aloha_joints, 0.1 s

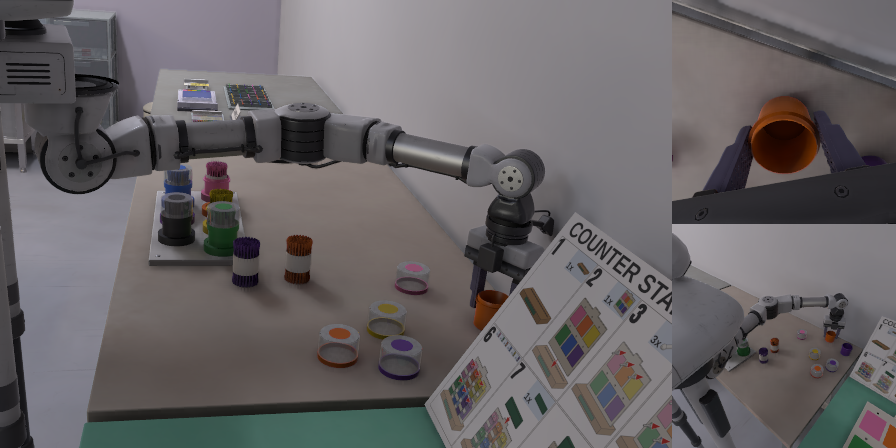R joints -4 94 93 58 85 90 107, 844 -275 33, 0 0 -100, 34 -94 0, 57. Torso joints 545. Base. Camera 193 -1109 544, 37 86 -36, 93 -37 8
[-0.077, 1.647, 1.615, 1.010, 1.483, 1.575, 1.859, 0.52, 0.545, 0.000, 0.000, 0.000]

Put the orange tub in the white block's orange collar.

[-0.093, 1.670, 1.602, 1.031, 1.470, 1.595, 1.853, 0.51, 0.545, 0.000, 0.000, 0.000]
